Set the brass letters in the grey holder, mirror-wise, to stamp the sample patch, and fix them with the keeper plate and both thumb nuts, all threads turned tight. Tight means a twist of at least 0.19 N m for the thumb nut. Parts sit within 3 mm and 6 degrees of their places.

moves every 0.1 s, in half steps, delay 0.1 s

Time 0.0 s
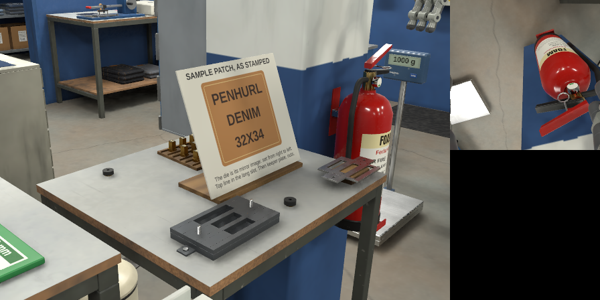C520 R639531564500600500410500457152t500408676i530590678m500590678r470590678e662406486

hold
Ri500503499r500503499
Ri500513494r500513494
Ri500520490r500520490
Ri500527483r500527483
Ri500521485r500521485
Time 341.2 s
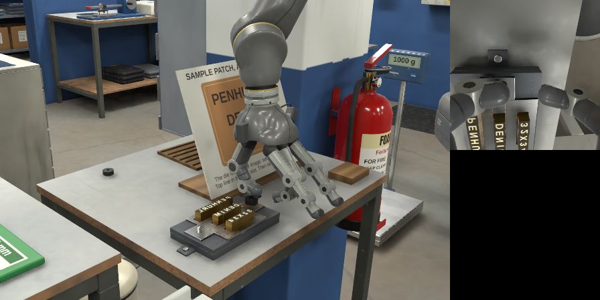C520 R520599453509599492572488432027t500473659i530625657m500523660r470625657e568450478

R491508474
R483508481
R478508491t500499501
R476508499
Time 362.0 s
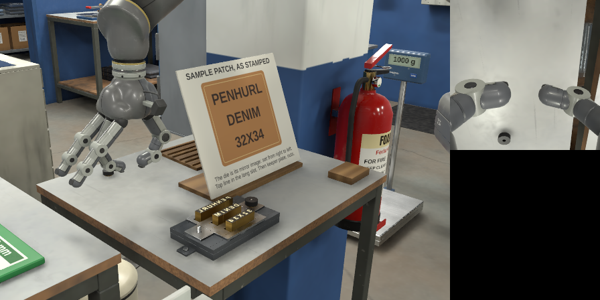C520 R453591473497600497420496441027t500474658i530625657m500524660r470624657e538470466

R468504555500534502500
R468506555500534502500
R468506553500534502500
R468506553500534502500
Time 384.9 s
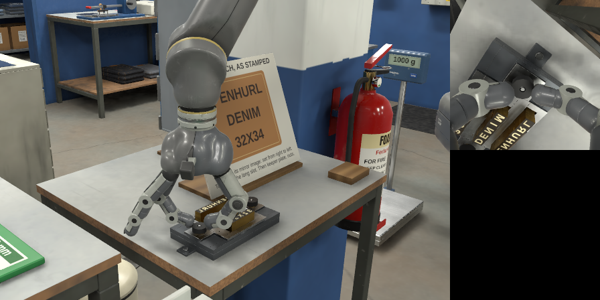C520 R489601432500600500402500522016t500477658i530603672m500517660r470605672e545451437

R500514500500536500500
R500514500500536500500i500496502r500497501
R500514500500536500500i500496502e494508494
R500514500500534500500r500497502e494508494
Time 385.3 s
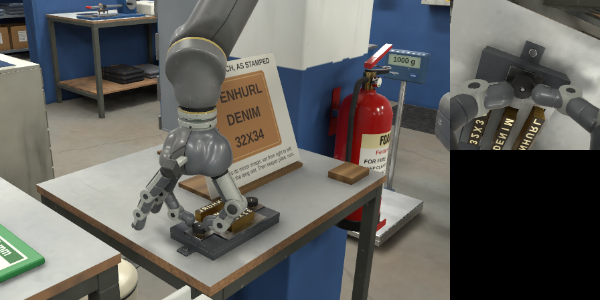C520 R489601432500600500412500548016t500477658i530597676m500517660r470601673e545451435

R500514500500536500500r500495502
R500514500500536500500
R500514500500536500500r500498501
R500514500500536498500r500497501
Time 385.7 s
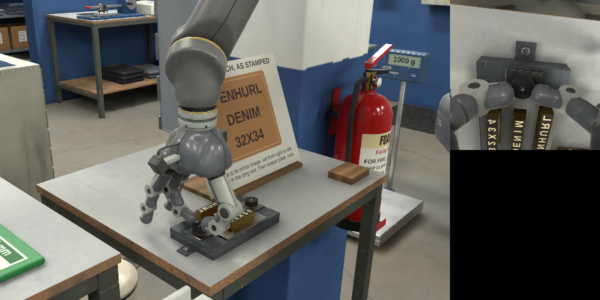C520 R489601432499600500428500569016t500477658i530595677m500517660r470597675e545450433

R500514500500536498500
R500514500500538500500
R500512500502538500500
R500512500502528500500
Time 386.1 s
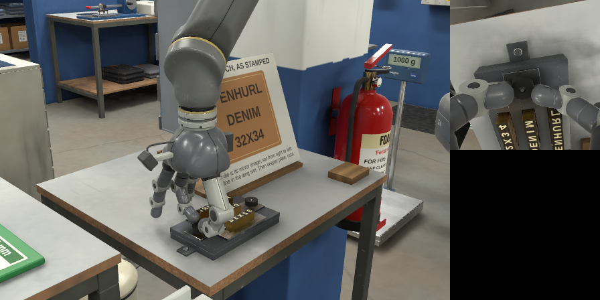C520 R489601433500600500449500586017t500477658i530595677m500517660r470594677e545451430

R500512500500514500500
hold
hold
R498500500500500500500
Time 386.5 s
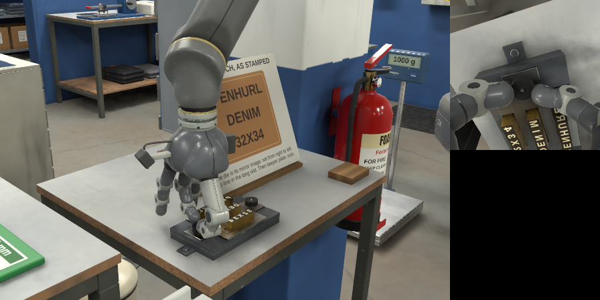C520 R489601433500600500454500589017t500477658i530595677m500517660r470594677e544451429

hold
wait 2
Rt500509496m500487494
Rt500502499m500497499
Rt500499500m500501500
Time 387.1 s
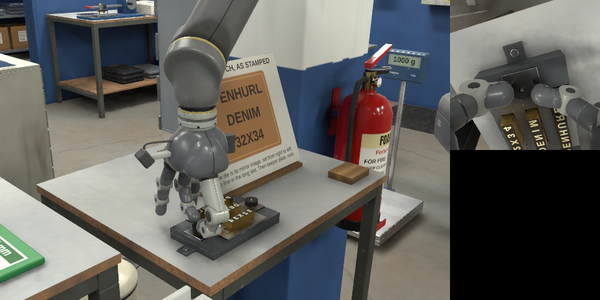C520 R489601433500600500453500588017t500477659i530595677m500516661r470594677e545450429

Rt500497500m500503500
R500502500t500496500m500504500
Rt500495500i500505497m500507500r500506497
Rt500498500i500517491r500516491
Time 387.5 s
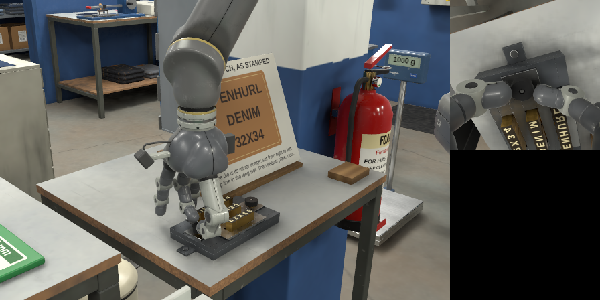C520 R489601433500600500454500589024t500473659i530595676m500521660r470595676e545451429

Rt500500499i500517491r500517491
Ri500516490r500516490
Rt500501500i500513491r500513491
Rt500501500i500511491r500512491
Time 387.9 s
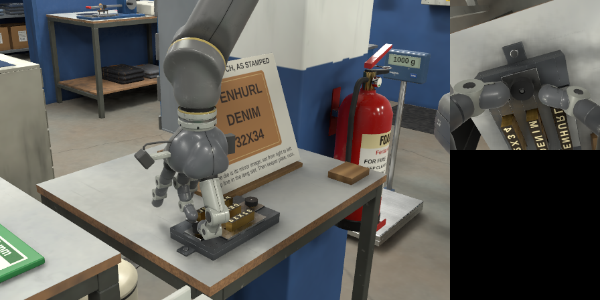C520 R489601433500600500454500589028t500473658i530617664m500524661r470615664e545451429

Ri500508493r500509493
hold
Ri500505496
Rr500501499
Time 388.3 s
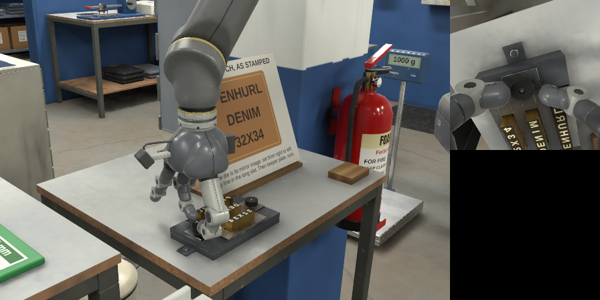C520 R489601433500600500454500589027t500473658i530622660m500524661r470624658e545451429

Rt500494500i500503497m500507499
R502496500500502500500t500488504m500515507
R502486500t500485510m500517512
R500468500t500487511
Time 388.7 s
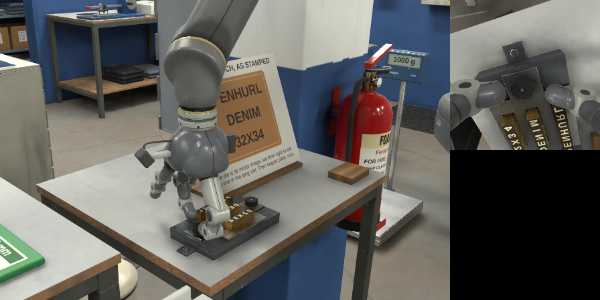C520 R489600432500600500454500589050t500464662i530625657m500538667r470624657e546450429

R500448500
R502430500t500497503
R504418502t500498502
R504410502t500500499
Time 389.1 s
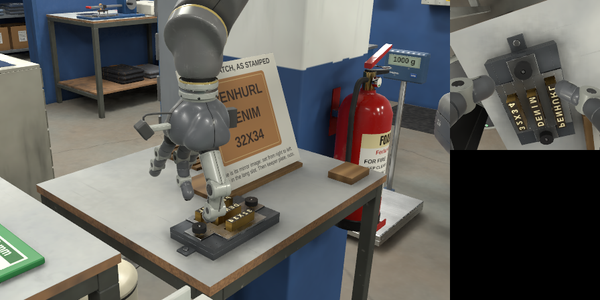C520 R489585433499600500454500589064t500455671i530625657m500543672r470624657e555442428

R504406502t500501499
R504406502t500501499
R502412502
R502422502
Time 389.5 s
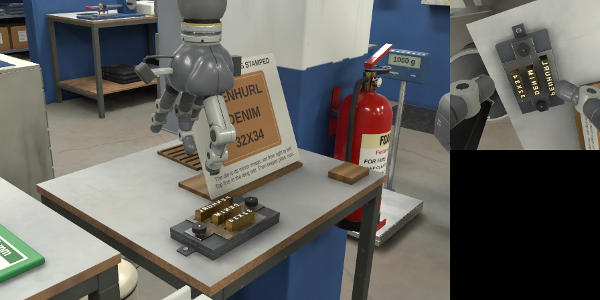C520 R490565433499600500455500589064t500456670i530625657m500543672r470624657e568434428

R502436502
R502458502
R500478502
R500492500
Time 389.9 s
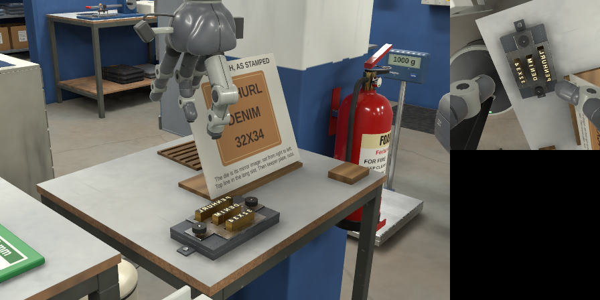C520 R491554433499600500454500589064t500456670i530625657m500543672r470624657e574432428

hold
R500500500
hold
hold
